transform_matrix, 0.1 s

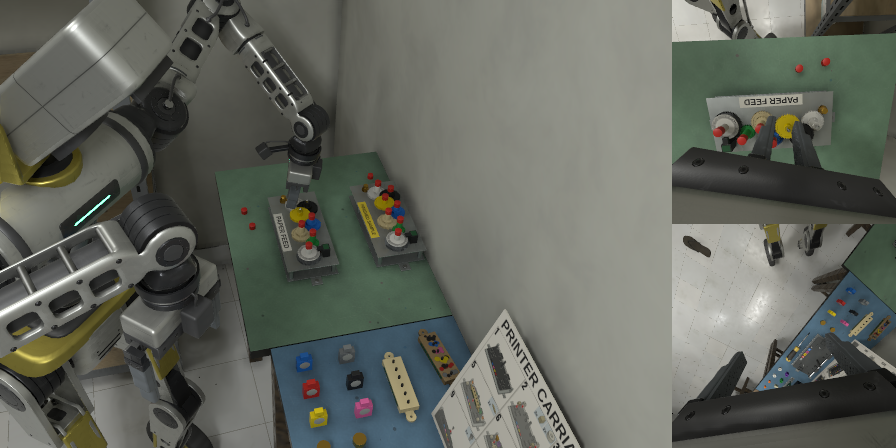R 379 -140 436, 0 0 -100, 0 100 0, 110. L 177 466 116, -16 -7 -98, -44 90 1, 24. Base. Camera 733 -484 1129, -30 64 -70, 88 47 5
right matrix: -1.000 0.000 -0.001 0.379 0.000 1.000 0.000 -0.140 0.001 0.000 -1.000 0.436; gripper: 0.110
left matrix: -0.882 -0.444 -0.157 0.177 -0.438 0.896 -0.072 0.466 0.173 0.006 -0.985 0.116; gripper: 0.024
base: 0.000 0.000 0.000

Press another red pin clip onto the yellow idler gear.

right matrix: -1.000 0.000 0.000 0.379 0.000 1.000 0.000 -0.140 0.000 0.000 -1.000 0.436
left matrix: -0.919 -0.347 -0.187 0.126 -0.341 0.938 -0.069 0.451 0.200 0.001 -0.980 0.110
